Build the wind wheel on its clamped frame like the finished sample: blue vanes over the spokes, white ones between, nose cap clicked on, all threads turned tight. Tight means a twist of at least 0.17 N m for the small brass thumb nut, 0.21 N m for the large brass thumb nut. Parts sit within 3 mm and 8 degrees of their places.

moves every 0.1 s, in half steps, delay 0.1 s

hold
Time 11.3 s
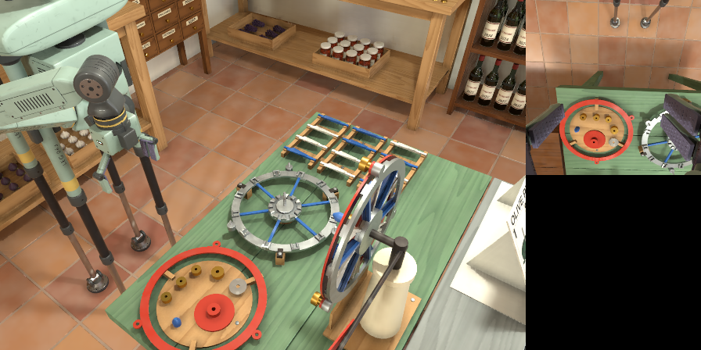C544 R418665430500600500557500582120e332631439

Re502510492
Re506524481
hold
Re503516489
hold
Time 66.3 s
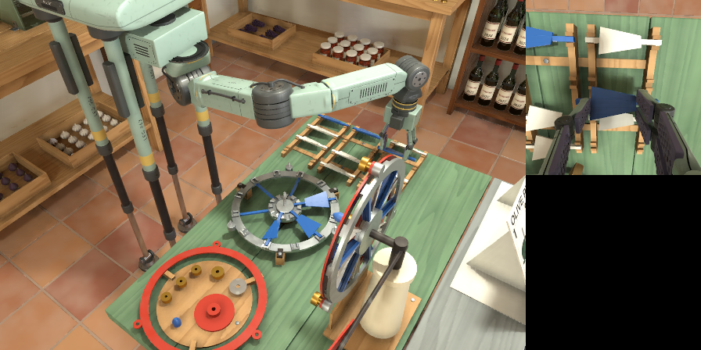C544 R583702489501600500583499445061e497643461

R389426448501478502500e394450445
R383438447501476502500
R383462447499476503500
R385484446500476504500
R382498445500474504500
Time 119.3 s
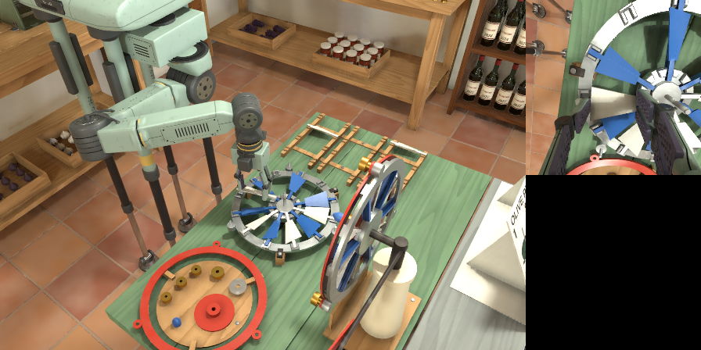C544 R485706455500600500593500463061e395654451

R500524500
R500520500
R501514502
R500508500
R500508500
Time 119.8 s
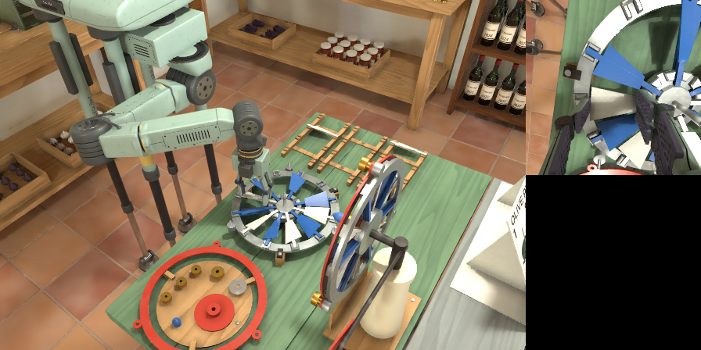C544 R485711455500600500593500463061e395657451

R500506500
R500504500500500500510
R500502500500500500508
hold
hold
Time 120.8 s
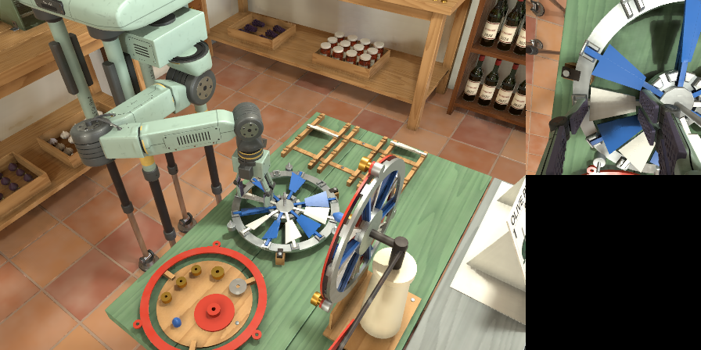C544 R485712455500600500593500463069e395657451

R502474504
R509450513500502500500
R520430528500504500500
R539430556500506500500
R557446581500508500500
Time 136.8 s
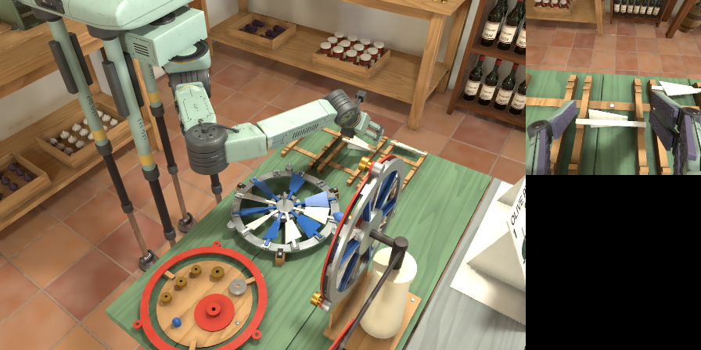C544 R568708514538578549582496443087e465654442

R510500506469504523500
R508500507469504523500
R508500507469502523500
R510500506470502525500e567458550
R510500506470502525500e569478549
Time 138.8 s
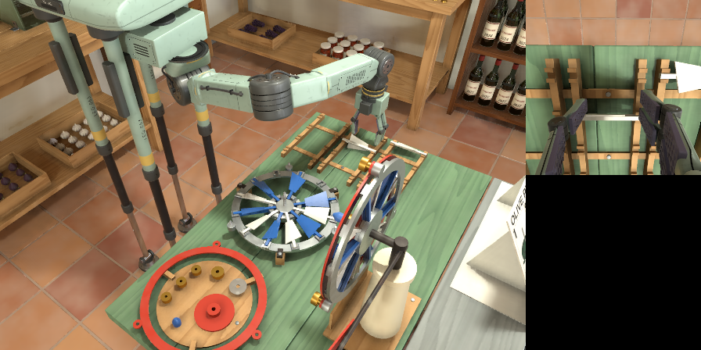C544 R572714517500600500580500440071e499641464

R497504499
R496500497
R497496495
R496494493
R494492494
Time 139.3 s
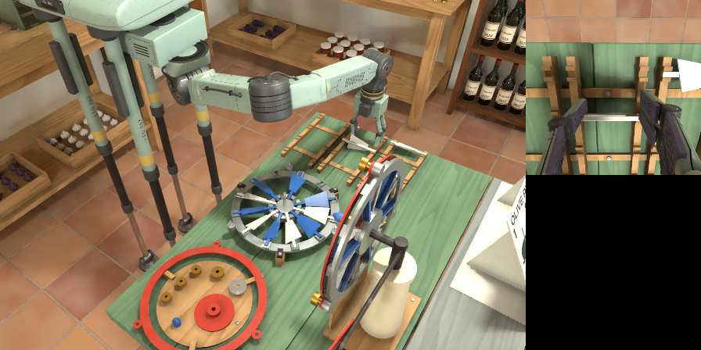C544 R572714516500600500580500440071e499641464

R494492492
R494494492
R494496492
R493498490
R492498489
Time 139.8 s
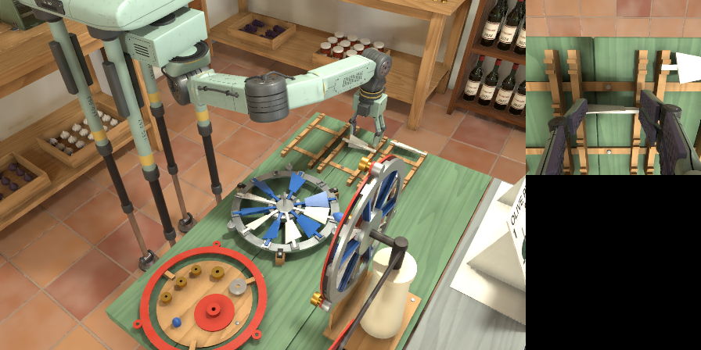C544 R570712514501600500580499440071e496640462

R491502487
R491504487
R491506487
R493508490
R494506492
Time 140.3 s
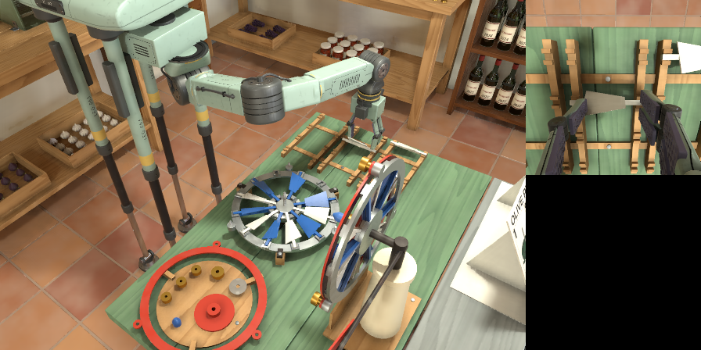C544 R568713512501600500580500440071e494640460

R494506494
R497504495
R498502496
hold
hold
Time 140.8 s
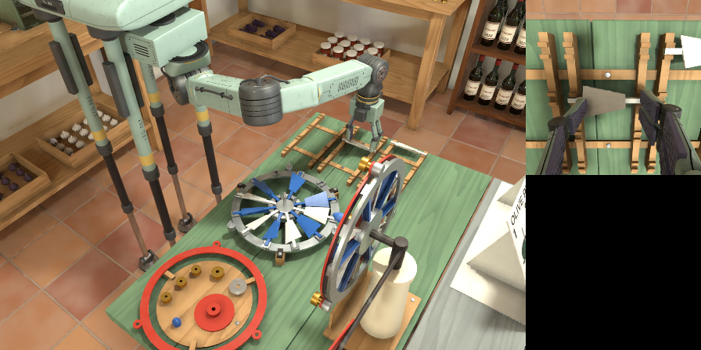C544 R567714510500600500580500440071e493641460

R500494500
R499488503
R496482505
R490482507
R489486508
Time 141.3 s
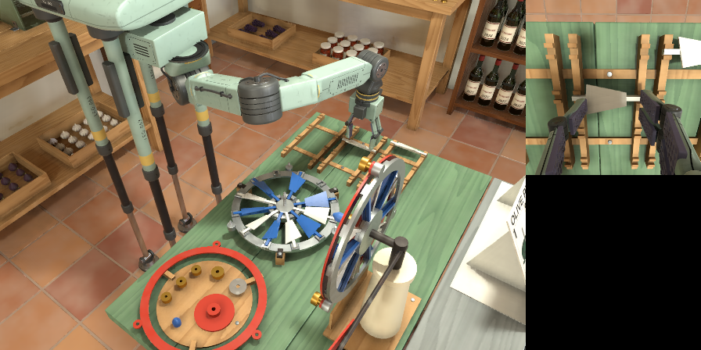C544 R566711511500600500580500440071e493639460

R489492508
hold
hold
R500500500
hold
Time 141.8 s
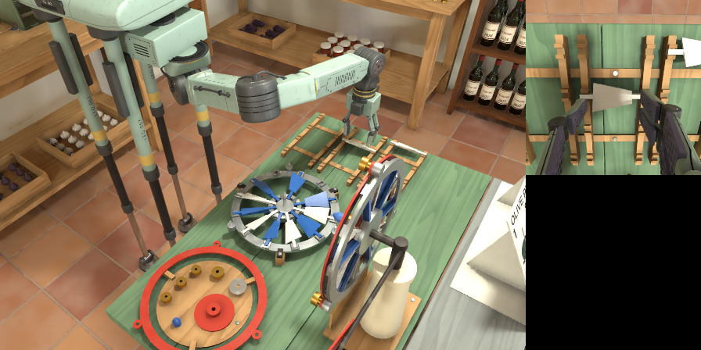C544 R565710512500600500580500440071e492638460

hold
R498502501501500502500
R498508501
R498518501
R500526500
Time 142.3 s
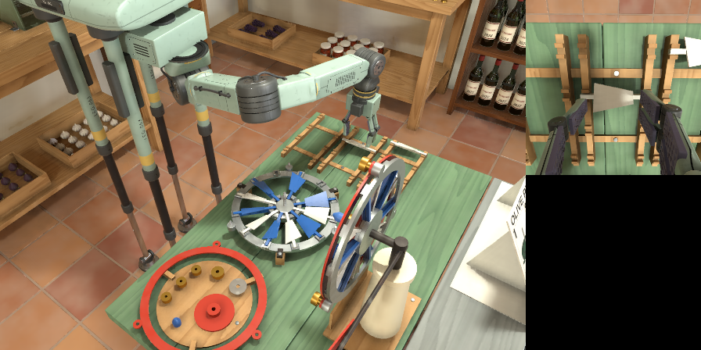C544 R565711512500600500580501440071e492639459

R500524500
R500518500
R500512500
R500506500500500500483
R500502500
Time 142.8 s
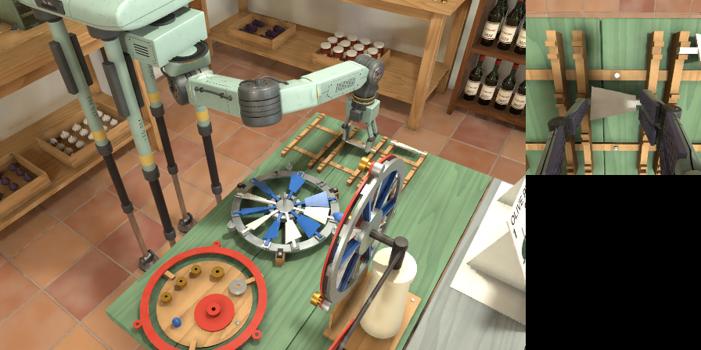C544 R565716512500600500580501440069e493641459

hold
hold
hold
hold
hold
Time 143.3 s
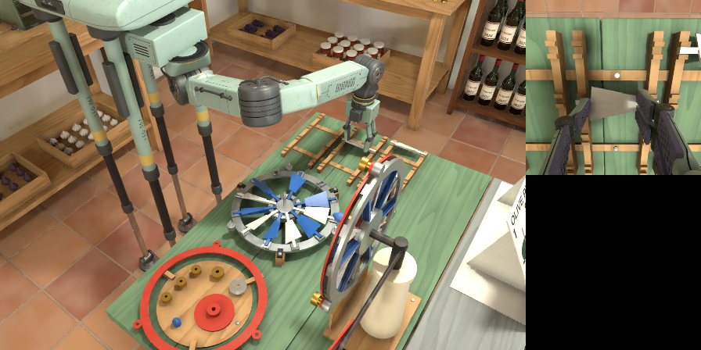C544 R565715512500600500580500440061e493641459

R500496500
R500492500
R500486500
R497482499
R492466493500504500500
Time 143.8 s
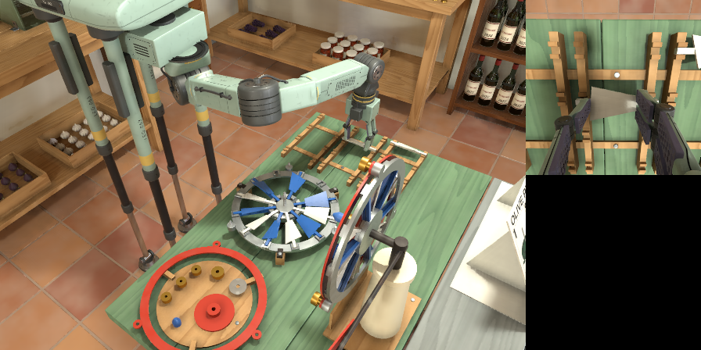C544 R565713512500600500580500440061e492640459

R481446485500508500500e474482489
R460428471500514500500e456494473
R438424456500522500500e433490463
R416430440501530502500e413502451
R403444432499534503500e399506450
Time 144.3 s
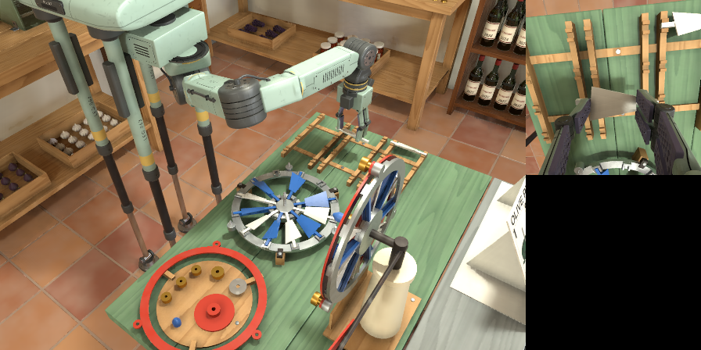C544 R552696504501600500569500428061e478637452

R398468427499536503500
R394486425499538503500
R395496427501538502500
R393504428501538502500
R393514428499538503500
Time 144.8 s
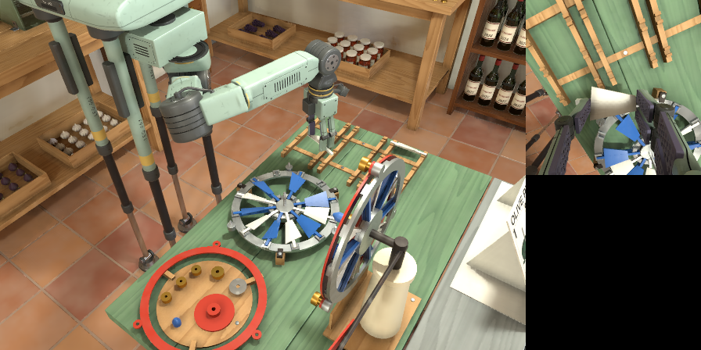C544 R529692487501600500546500411061e453637444

R395524427499538503500
R405536433501534502500
R420544443501528502500
R444544462499520503500
R464538476499514503500
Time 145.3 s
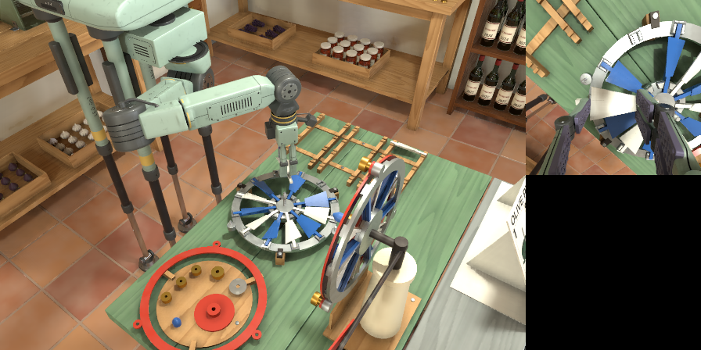C544 R504701470500600500517500401061e417643444

R483526489
R495514496
hold
R500500500
hold
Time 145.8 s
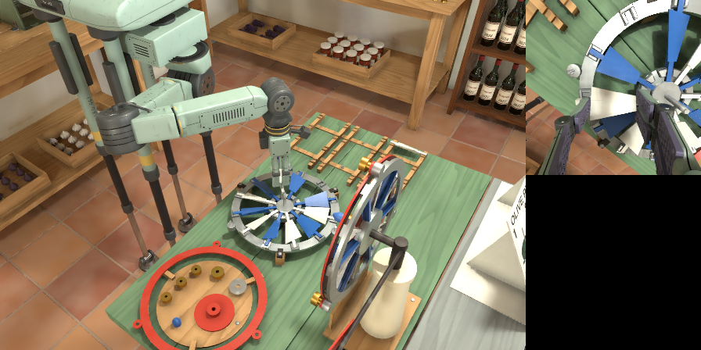C544 R502704469499600500514500401061e415644445

hold
R500510500
R500520500499500498500
R501524502
R500522500
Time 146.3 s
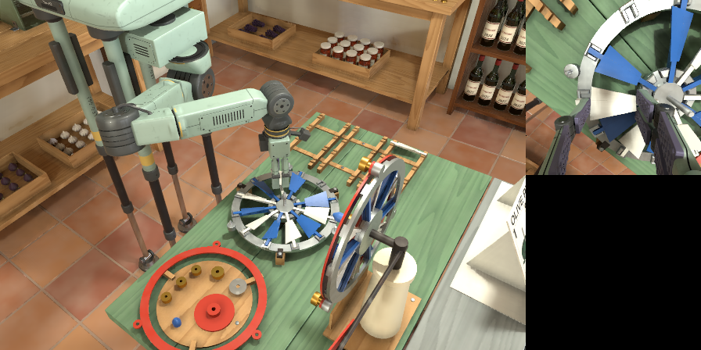C544 R502707469500600500514500401061e415646444

R500520500
R500514500
R500510500
R500508500
R500506500
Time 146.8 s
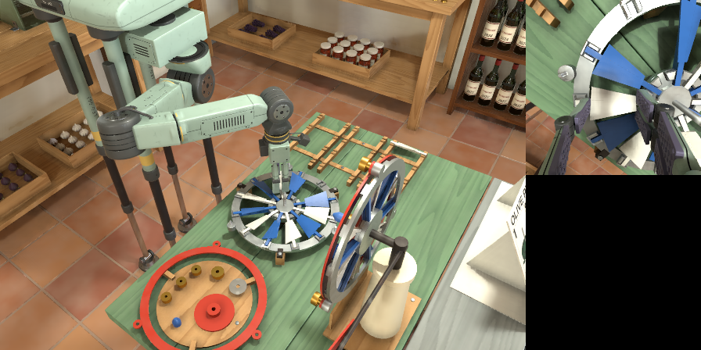C544 R502711469500600500514500401061e415647444

R500502500500500500510
R500502500500500500508
hold
hold
hold
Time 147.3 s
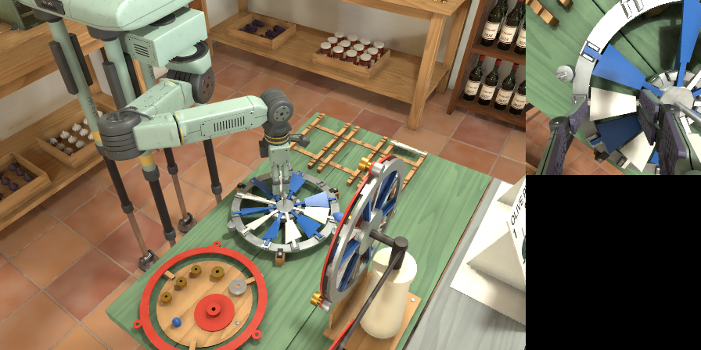C544 R502712469500600500514500401069e415648444

hold
R500488500
R503476501
R514452506500496500500
R532438513500492500500
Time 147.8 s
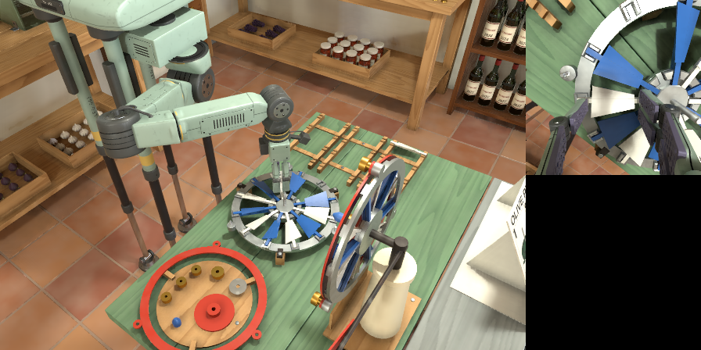C544 R503707469500600500515500401069e416645444

R562446523500486500500
R593466534501480502500
R616486543501474502500
R625496547500472500500
R628500550499470498500
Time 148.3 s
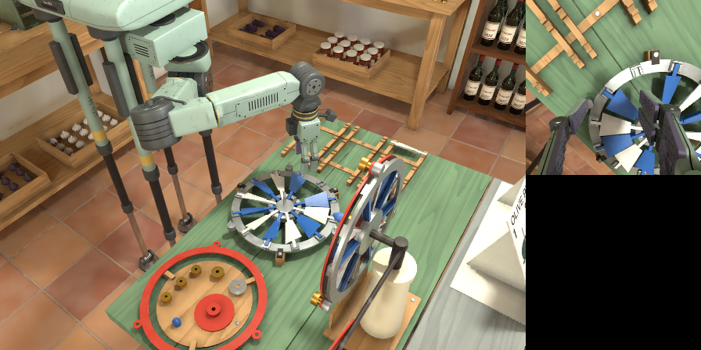C544 R527698478499600500533500406069e444640442

R626500549499472498500
R629500551501472497500
R631502550501472497500
R627502548499470498500
R627500548499470498500
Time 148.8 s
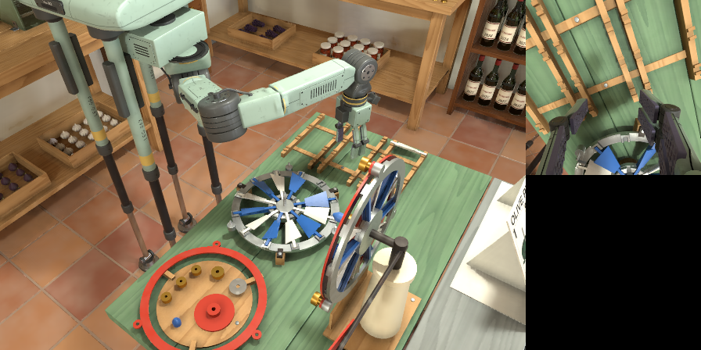C544 R559698490499600500555501417069e479641450

R627502548499470498500
R627504548500472496500
R627514548500472496500
R620526543499474498500
R601540537499478498500
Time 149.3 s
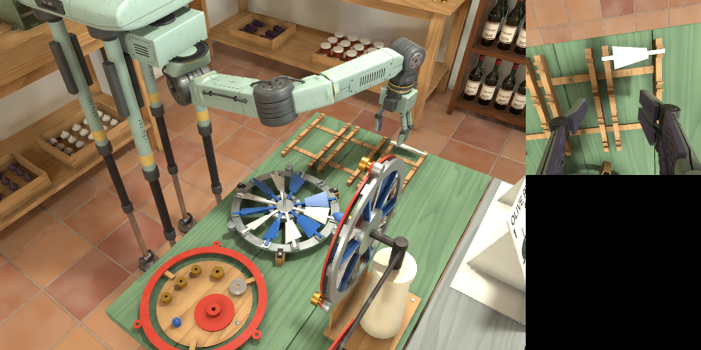C544 R591701503499600501574502433069e507647471

R575544526498484496500
R543534513498490496500
R517520502
R504510498
hold
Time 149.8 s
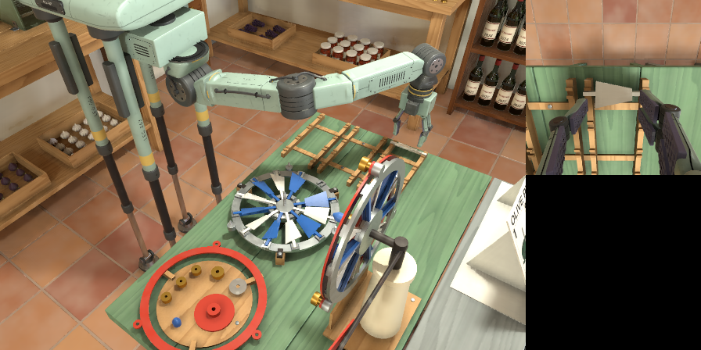C544 R601707506499600500579500439069e516651480

hold
hold
R501510497
R501522497
R499530498502498499500
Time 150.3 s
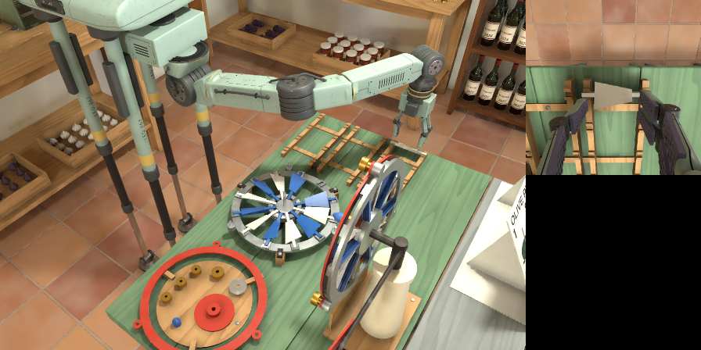C544 R601710506500600500579500439069e515652479

R500530500
R500524500500500500500
R500518500
R500512500
R499506498500500500485
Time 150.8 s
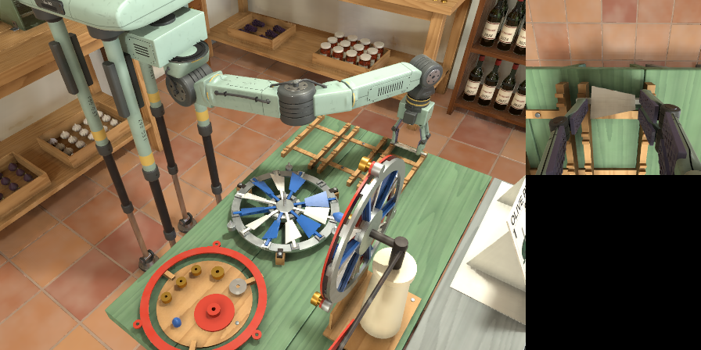C544 R601715506500600500580500440069e515655478

R500502500
hold
hold
hold
hold
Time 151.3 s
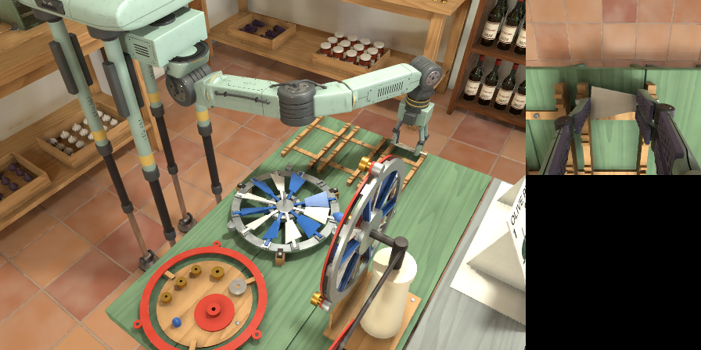C544 R601716506500600500580500440061e515655478

R500500500500500500492
R500496500
R500490500
R500486500
R497482499500502500500
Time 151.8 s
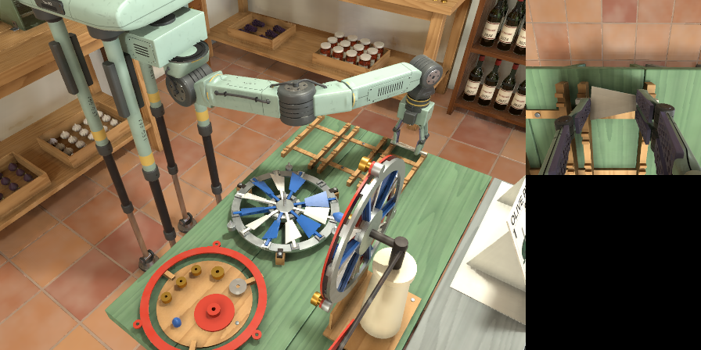C544 R601714506500600500580500440061e515654478

R490466494500506500500
R479444486500514500500
R456426473500530500500
R432422461500544500500
R411432448500558500500
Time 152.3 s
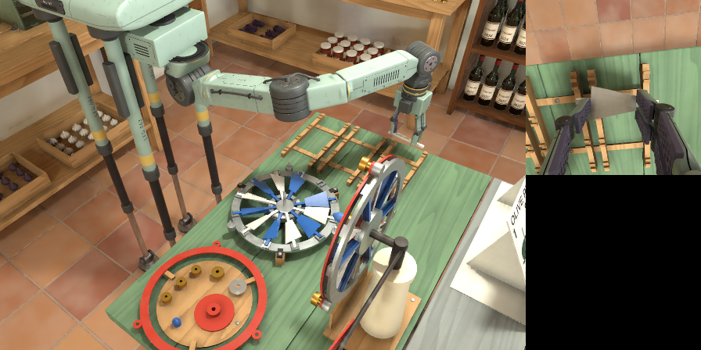C544 R593700501501600500566499425061e507646471

R397446442501568502500
R389466437502574504500
R388486435502574504500e396480433
R388498435502574504500
R387502436501576502500
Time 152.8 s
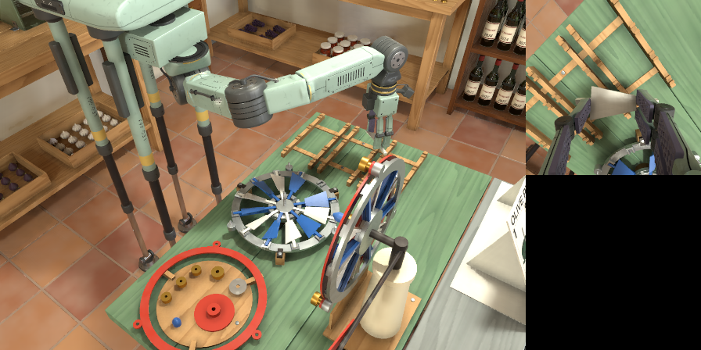C544 R565692485501600500509500400061e481637453

R389500437501576502500
R388504435501574502500e383508458
R388514435503574501500e383522463
R388524435503574501500e377516473
R399534443501568502500e389504487
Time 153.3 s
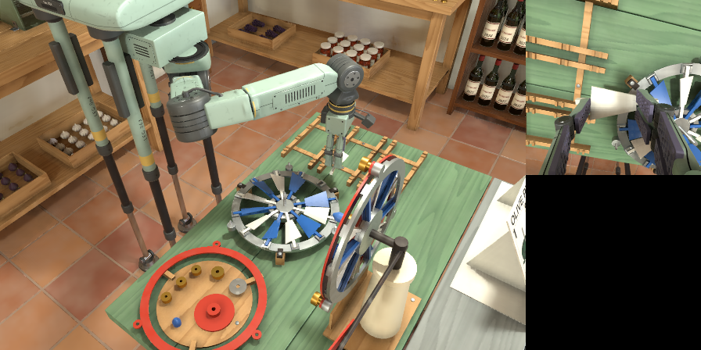C544 R537694469501600500446501416061e450638443

R412544449501560502500
R437546463501542502500
R461540478501526502500
R484526491499512503500
R494512497
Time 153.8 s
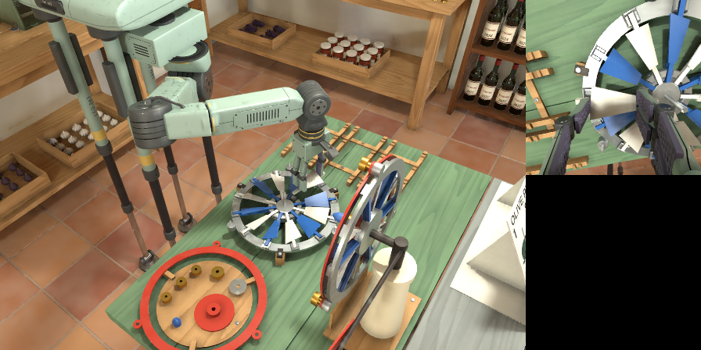C544 R522704461500600500421500438061e434640442

R499504498
hold
hold
R501510502
R499518503499500498500
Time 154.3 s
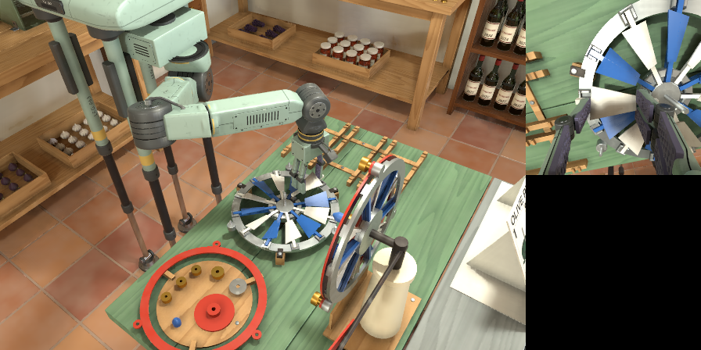C544 R522705461500600500421500438061e434640442

R498524501
R500522500
R500520500
R500516500
R500510500
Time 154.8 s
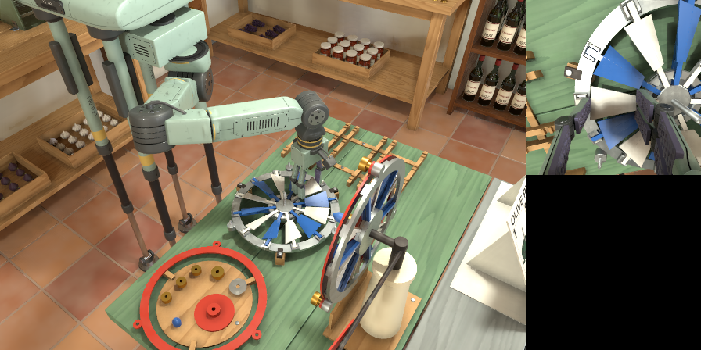C544 R522710461500600500421500439061e434642442

R500508500
hold
R500504500500500500510
R500502500500500500508
hold
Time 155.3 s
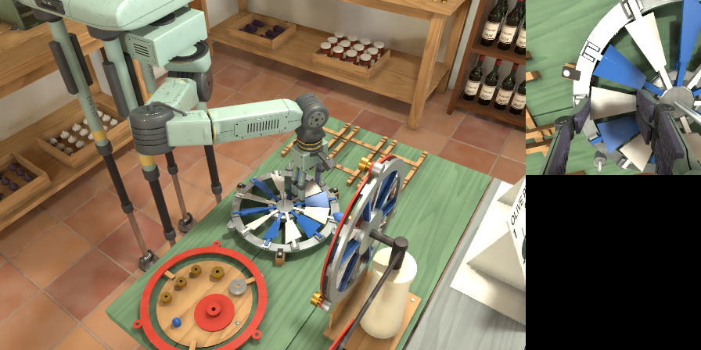C544 R522712461500600500421500439067e434643441

hold
hold
hold
R500490500
R500474500
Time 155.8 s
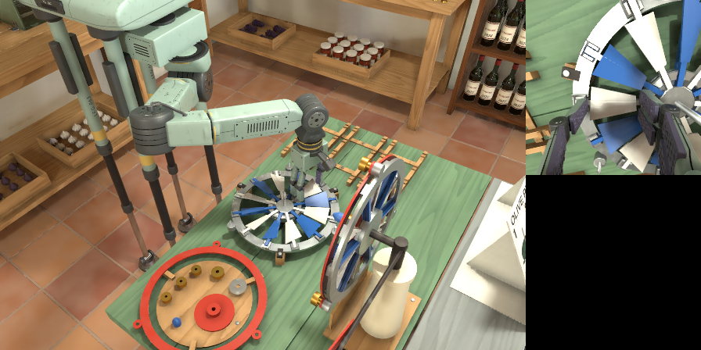C544 R522712461500600500421500439069e434643441

R497448495
R491428487
R473414462
R455414438
R439426410
